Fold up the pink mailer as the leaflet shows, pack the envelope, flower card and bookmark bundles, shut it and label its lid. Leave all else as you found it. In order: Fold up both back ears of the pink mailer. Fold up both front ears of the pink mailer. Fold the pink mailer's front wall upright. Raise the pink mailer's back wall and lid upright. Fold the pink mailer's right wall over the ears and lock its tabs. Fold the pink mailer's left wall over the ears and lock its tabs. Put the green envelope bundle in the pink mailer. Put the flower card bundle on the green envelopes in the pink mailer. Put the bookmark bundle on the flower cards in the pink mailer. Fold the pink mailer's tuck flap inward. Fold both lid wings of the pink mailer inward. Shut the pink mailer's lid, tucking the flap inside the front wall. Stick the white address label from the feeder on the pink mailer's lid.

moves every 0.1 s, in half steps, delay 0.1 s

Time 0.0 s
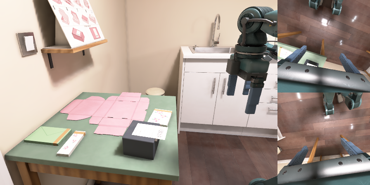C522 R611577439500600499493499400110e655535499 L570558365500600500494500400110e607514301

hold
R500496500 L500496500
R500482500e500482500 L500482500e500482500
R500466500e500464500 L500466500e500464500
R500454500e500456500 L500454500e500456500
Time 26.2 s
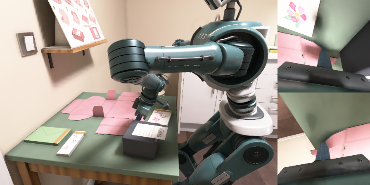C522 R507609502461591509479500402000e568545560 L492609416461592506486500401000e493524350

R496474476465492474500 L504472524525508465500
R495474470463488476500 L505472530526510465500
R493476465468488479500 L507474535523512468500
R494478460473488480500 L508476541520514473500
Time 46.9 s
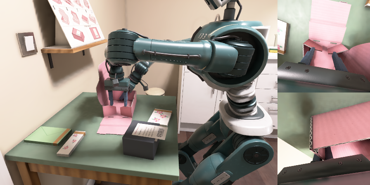C522 R470607491443582506491501400009e543544546 L472596444499600501401499517059e488519374

R490502500500500527500
R490508500499498523500
R492518502
R492528502
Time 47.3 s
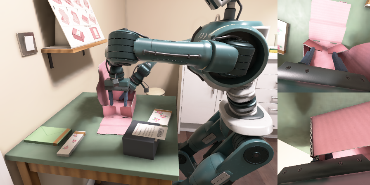C522 R469607491437577507491501400009e545546547 L472596444499600501401499517059e488519374

R492534502
R494536501
hold
hold
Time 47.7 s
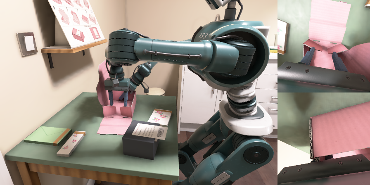C522 R469607491435576507491501400009e545546547 L472596444499600501401499516059e488520374

hold
hold
hold
R494538501
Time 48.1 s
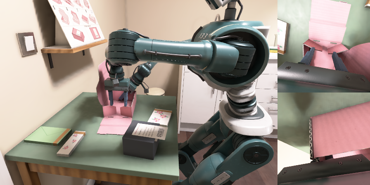C522 R469607491435576507491501400009e545547547 L472596444499600501401499516059e488520374

R494540501
R494542501
R494544501
hold
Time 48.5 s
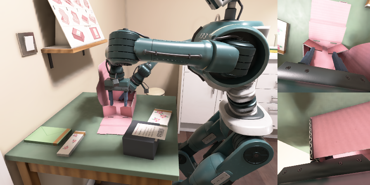C522 R469607491435576507491501400009e545547547 L472596444499600501401499516059e488520374

hold
hold
hold
hold
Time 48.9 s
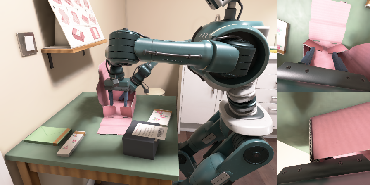C522 R469607491435575507490501400009e545547547 L472596444499600501401499516059e488520374

R494544501499498504490
R494546501
R494548501
R494550501
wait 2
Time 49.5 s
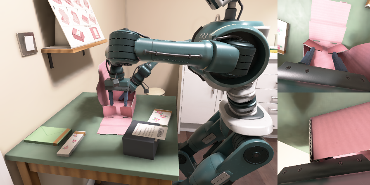C522 R469608491435575507490501400009e545547547 L473596444499600501401499516059e488520374

R495550503499498504507
R495552503
R495552503
hold
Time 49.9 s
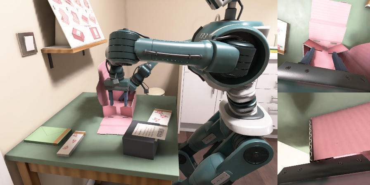C522 R469608491435576507491501400009e545547547 L473596444499600501401499516059e488520374

R495552503
hold
hold
R494506501500500498500
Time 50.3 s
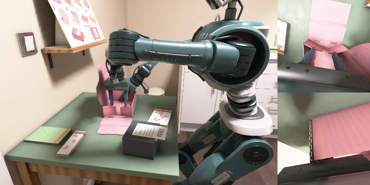C522 R469608491435576507491501400009e545547547 L473596444499600501401499516059e488520374

hold
hold
hold
hold
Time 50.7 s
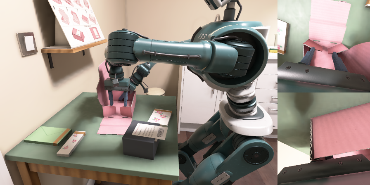C522 R469608490437578506492501400009e545547547 L472596444500600501401500516059e488520374

R498502500500500500500
hold
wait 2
R498502500500500500510
R498502500500500500503
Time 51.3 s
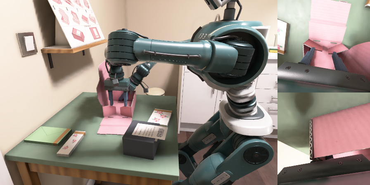C522 R469608490438578506492501400009e545546547 L472596444500600501401500516059e488520374

hold
hold
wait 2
R499532502499500504500 L502500493500498500500
R499556504500500508500 L506484484500494500494
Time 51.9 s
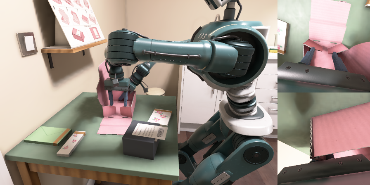C522 R469608490437577505492500400012e545546547 L472596444500600501401500516059e488520374

R504564507501500506500 L510472467502476500500
R506566507501500506500 L511470450501456498480
L512486429501436498500
L508502416501420498482e522486414
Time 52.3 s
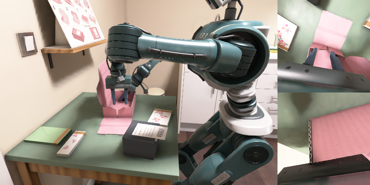C522 R468608490435576505492500400013e545548547 L476590434500600502400500492039e489516365

R497504503500500500500 L489506531500526498500
hold
hold
hold
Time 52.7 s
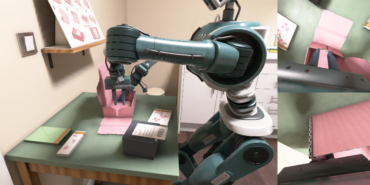C522 R468608491439579504492500400012e545547546 L475591436501600501400501496026e490516364

hold
R499508502
R499506502 L500502502
R500504502
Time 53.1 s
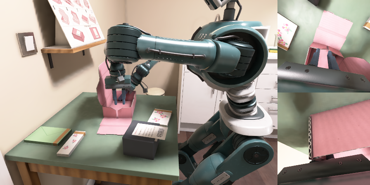C522 R468608490437577505493500400012e545547547 L475591436501600502400501496026e490516364

R500502502
R500506502 L501502494500494500500
R500510502 L504502481500482500500
R500514502 L503502460500462500494
R500518502 L503504437500442500500
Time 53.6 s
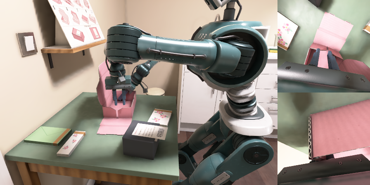C522 R468608490436577505493500400012e545548547 L475591434501600502401501490026e490516362

R500520502 L502510423502426500488e521498427
L498520422500420500500e523500433
L490532426498420499495e521506443
L482542432498424499500e517512459
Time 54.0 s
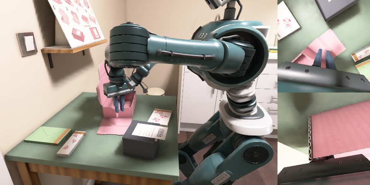C522 R468608490436577505493500400012e545548547 L476593418499600503419501442014e494516348

L476546436496428499500
L477544440496430499500
L480538449496440499493
L485528464496456501500
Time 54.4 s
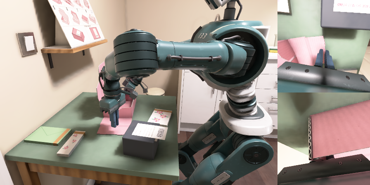C522 R468608490437577504493500400012e545548547 L472602404499600500462499407008e498519340

L490516478498474500500
L496506491
L498502499500498500500
L499502502
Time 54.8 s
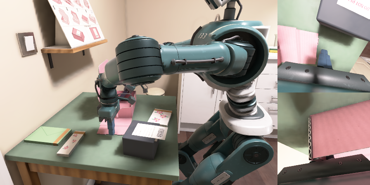C522 R468608490437577504493500400012e545548547 L470606398499600498484498401000e499521337

hold
L499506504
L498518509499500496500
L497528511
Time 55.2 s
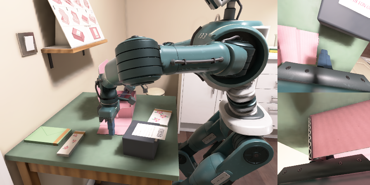C522 R468608490437577504493500400012e545548547 L470607399499600498484498401000e499521337

L497526511
L499518513
L499510515
L499502515502500508500
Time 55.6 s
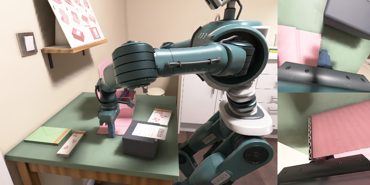C522 R468608490437577504493500400012e545548547 L470611401501600498484498401000e497524341

L498500511504500524500e506488490
L499496504506502540500e512484481
L499492502509502553500
L499488506511496555500
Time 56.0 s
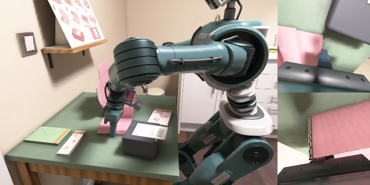C522 R468608490437577504493500400012e545548547 L469611402479598500484496401000e498522339

L501488506512478532500
L502486508515470504500
L502482510526486479500
L504480517541508463500
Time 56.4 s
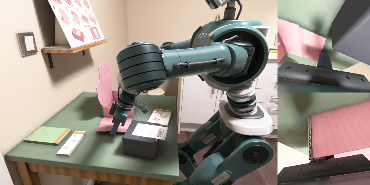C522 R468608490437577504493500400012e545547547 L470608403462593504499504400000e500524335

L505480530550518459500
L502482543555520464500
L495484555553518471500
L485492559542514479500
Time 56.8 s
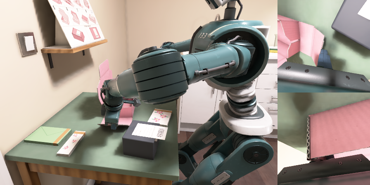C522 R468608491437577505492500400013e545547547 L471604408491591541493540409000e508525325

L473512542517506492500
L469528526496502499500e468504539
L470536520488500501500e466498545
L475542516488500501500
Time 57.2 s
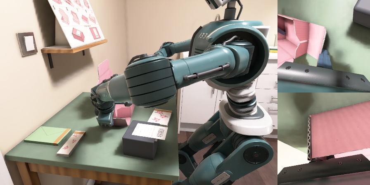C522 R468608492437577507491501400014e545547547 L466605416499587549491549413000e504529330

L483540516488498501500
L492534516487498499500
L495516520487498499500
L496502519488496501500
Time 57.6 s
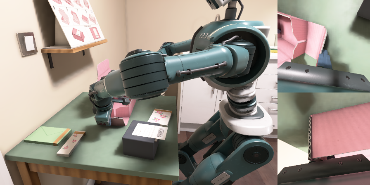C522 R468608492437577508489502401015e545548546 L463606417498590544490544411000e500528334

L498484525487494507500
L498468533487494515514
L497456540488494526500
L498460542488494534528
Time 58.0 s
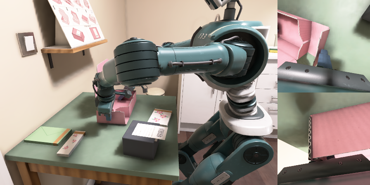C522 R468608492437577508489502401014e545548547 L464600422491594534490533406003e498522339

L498470535482492537500e484450551
L498478535478492538526
L499486537477490541500
L500492535479490540521
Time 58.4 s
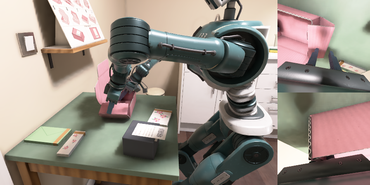C522 R468608491437577507491501400013e545548547 L464594430464591519489516402039e494513350

L500494533485492539500
L500494533490494535505
L500496535492496527500
L500498533494498518500e496498561
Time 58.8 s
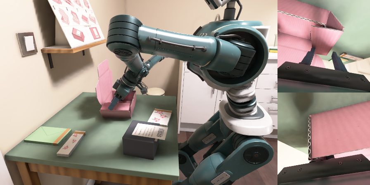C522 R468608491437577506492501400013e545547547 L465593437440580507492502400056e490511367

L498500519496498509500
L497500505
hold
hold
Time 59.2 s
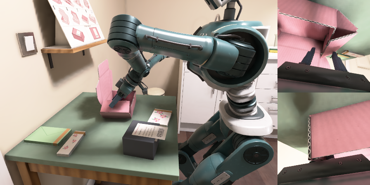C522 R468608491437577505492500400013e545548547 L465592440435576504493499400056e490511376

hold
R501518498 L498500500516502498500
R500518500 L498498499530504497500
L499498496536502495500
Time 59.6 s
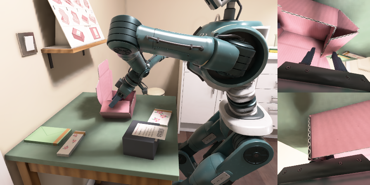C522 R468608491437577505492500400013e545548547 L465592440436576510492507401056e490511373

L500498498536500495500
L500498498538500495500e509526436
L500498498538502497497
L499498494538500497500
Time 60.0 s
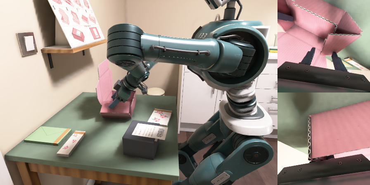C522 R468608491437577505492500400013e545547547 L465590439437572531492534406056e491516358

L498498492538500495489
L497500488534500496500
L497504480528500497500
L497508472516502498500e526516453
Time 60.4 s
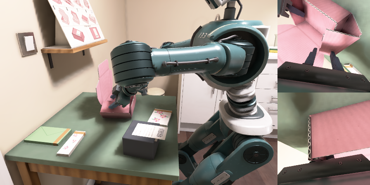C522 R468608491437577505492500400013e545547547 L464590437439562548493557418044e495524343

L496512466
L495518470
L497524480
L498526500
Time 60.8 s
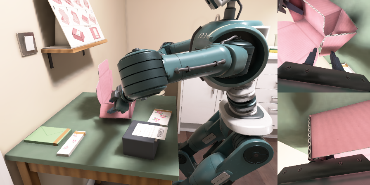C522 R468608491437577505492500400013e545547547 L464592430439560552493561421044e500527334

L498524517
L501512529496500499500
L503500536489500498500
L503494536482502500500e469470561
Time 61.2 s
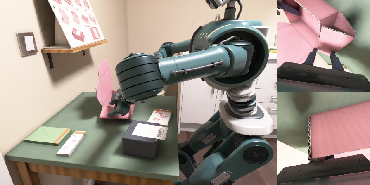C522 R468608491437577505492501400013e545547547 L464595432438562549493557418045e499529337

L503500536473502500500
L503502538469502501500
L502506534467502502500
L504512532465502500500
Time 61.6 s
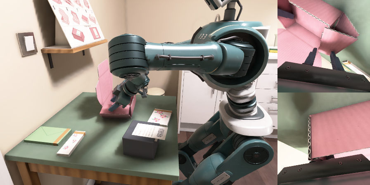C522 R468608491437577506492501400013e545548547 L464593437437570533493537408045e493521351

L504516532465502500500e483476593
L503522530467504500500e490484593
L502528526469504499500e494492578
L501526522483504498500
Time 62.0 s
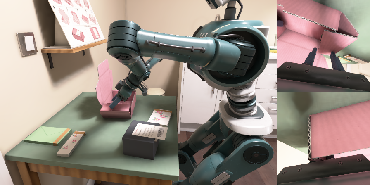C522 R468608491437577506492501400013e545547547 L465593441434575512493509401046e489514370

hold
hold
L501524514507502494500
hold
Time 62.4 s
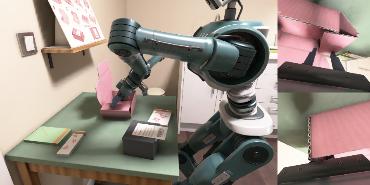C522 R468608491437577506492501400013e545548547 L465594442434574506493502400046e489513376

hold
L500512510
L499496506511504493500
L496472493517504492500
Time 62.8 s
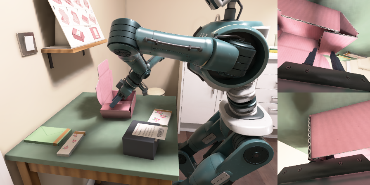C522 R468608491437577506492500400013e545548547 L465593442434575507492503400045e489513376

L494448475520504491497
L492444459526502488500e524472393
L492452449534502486491e536486376
L492472440534504486500e546508365
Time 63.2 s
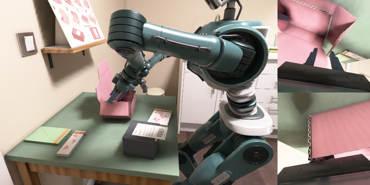C522 R468608491437577505492500400013e545547547 L464583435440577521491520402037e492509360

L491490438532504488495e551522381
L492500450525502492500e544524411
L496504466515500494500
L496506483507500496500
